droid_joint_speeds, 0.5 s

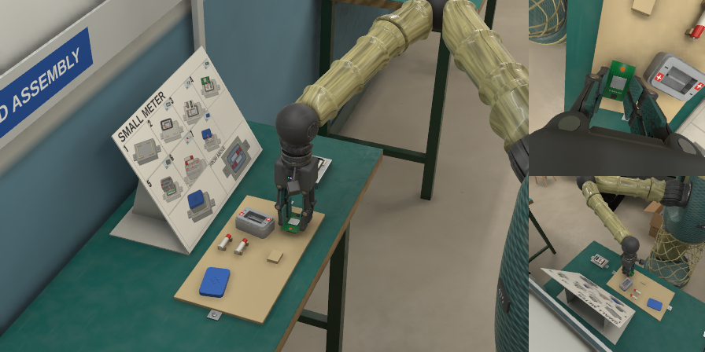R joints 141 77 31 130 92 77 -18, 523 -404 837, 0 0 -100, 91 -41 0, 35. Torso joints 543. Camera 613 988 1936, -1 -81 -58, -100 3 -1

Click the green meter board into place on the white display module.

[0.27, 0.28, 0.01, 0.18, -0.37, 0.30, 0.04, 0.78, -0.001]
